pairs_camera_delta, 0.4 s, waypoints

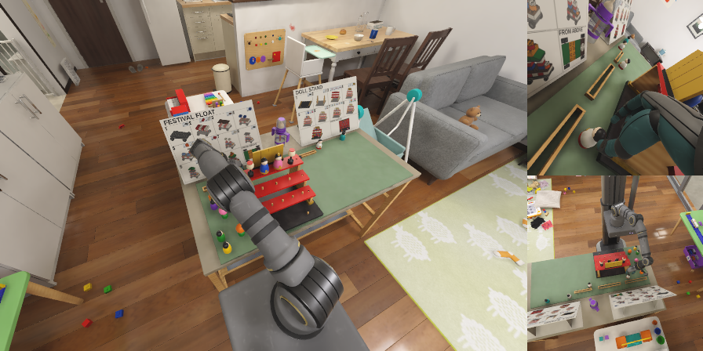R -121 1 863, 0 67 75, 95 -23 21, 19, tips 13 17 105, 13 62 106, 5 36 62. Base. Camera 728, 0 -67 -74

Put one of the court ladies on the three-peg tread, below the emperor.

position x=+2 y=+19 z=+22 rotation rx=+0.1 ry=-0.2 rz=-0.1 grip=+1 thumb thumb_x=+0 thumb_y=+0 thumb_z=+0 index index_x=+0 index_y=-1 index_z=+0 middle middle_x=+0 middle_y=+0 middle_z=+0 | base forward=+0 left=+0 turn_left=+0.0
